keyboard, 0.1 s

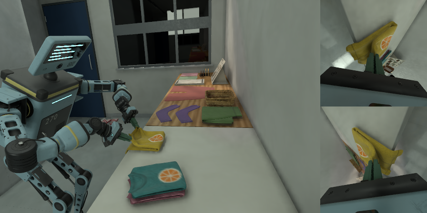R -205 492 970, 72 58 39, -61 79 -5, 3. L -179 491 1117, 48 58 -66, 54 -79 -30, 3. Base. Camera 556, -2 31 95, 100 7 0

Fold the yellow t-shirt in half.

R> d3 r6 j1 x2 L> d3 r7 s1 j1 x1
